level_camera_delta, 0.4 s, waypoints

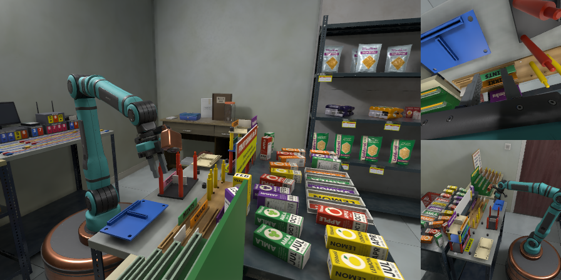R -177 313 776, 28 95 -15, 47 0 88, 37. Base. Camera 458, 0 24 97, 100 -1 0

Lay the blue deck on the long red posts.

R436580412515485534500 B500500500
